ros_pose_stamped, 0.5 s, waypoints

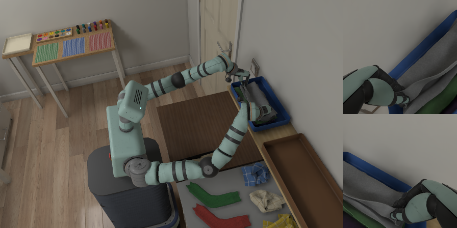R 695 -127 1211, 12 39 -91, 99 0 13, 0, tips 12 35 105, 19 40 105, 3 38 106. L 694 77 1209, 13 -8 -99, -99 0 -13, 0, tips 14 -37 105, 18 -44 106, 4 -37 104. Base. Camera 181 -884 2262, 8 64 -76, 97 -22 -9
right_pose: {position: {x: 0.6945, y: -0.1267, z: 1.2113}, orientation: {x: -0.683, y: -0.700, z: -0.186, w: 0.096}}
right_gripper: {position: 0.0000}
right_thumb: {thumb_x: 0.0123, thumb_y: 0.0354, thumb_z: 0.1050}
right_index: {index_x: 0.0186, index_y: 0.0403, index_z: 0.1049}
right_middle: {middle_x: 0.0026, middle_y: 0.0384, middle_z: 0.1058}
left_pose: {position: {x: 0.6940, y: 0.0768, z: 1.2092}, orientation: {x: -0.702, y: 0.708, z: -0.075, w: 0.017}}
left_gripper: {position: 0.0000}
left_thumb: {thumb_x: 0.0135, thumb_y: -0.0373, thumb_z: 0.1052}
left_index: {index_x: 0.0179, index_y: -0.0438, index_z: 0.1060}
left_middle: {middle_x: 0.0035, middle_y: -0.0365, middle_z: 0.1041}
base: {forward: 0.0000, left: 0.0000, turn_left: 0.000}

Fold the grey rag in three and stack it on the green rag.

right_pose: {position: {x: 0.6942, y: -0.1271, z: 1.2113}, orientation: {x: -0.684, y: -0.699, z: -0.183, w: 0.100}}
right_gripper: {position: 0.0158}
right_thumb: {thumb_x: 0.0130, thumb_y: 0.0251, thumb_z: 0.1045}
right_index: {index_x: 0.0186, index_y: 0.0570, index_z: 0.1060}
right_middle: {middle_x: 0.0039, middle_y: 0.0546, middle_z: 0.1052}
left_pose: {position: {x: 0.6935, y: 0.0767, z: 1.2095}, orientation: {x: -0.703, y: 0.708, z: -0.071, w: 0.014}}
left_gripper: {position: 0.0152}
left_thumb: {thumb_x: 0.0129, thumb_y: -0.0242, thumb_z: 0.1040}
left_index: {index_x: 0.0174, index_y: -0.0547, index_z: 0.1052}
left_middle: {middle_x: 0.0031, middle_y: -0.0533, middle_z: 0.1043}
base: {forward: -0.0001, left: 0.0000, turn_left: 0.000}
